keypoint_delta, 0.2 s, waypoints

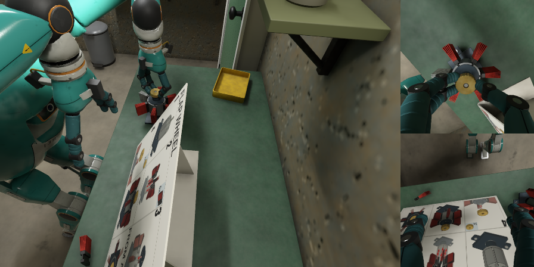R -195 372 306, 0 100 0, 13 0 99, 126, tips 0 -75 146, 12 74 147, -12 74 147. L -110 475 563, 1 100 -1, 79 -1 -61, 23, tips 0 20 145, 12 -20 146, -12 -21 146. Base. Camera 591, 5 77 64, 100 -6 0

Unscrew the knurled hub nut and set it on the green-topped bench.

R499500500 L498499500494500522506500480t500473487i500523490m500521492 B499500500
